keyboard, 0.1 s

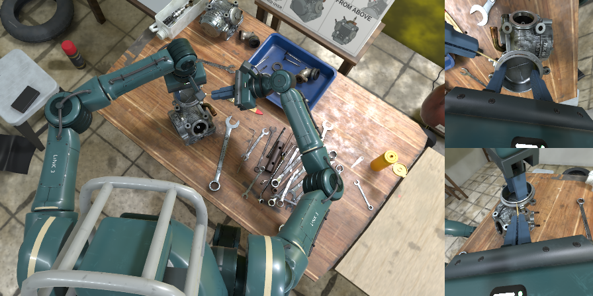R -4 931 476, -88 48 4, 4 -1 100, 1. L -91 938 484, -1 100 0, -95 -1 -30, 47. Base. Camera 1098, 1 95 31, 100 -2 0

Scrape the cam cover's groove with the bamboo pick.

R> x1 L> w1 q12 z3
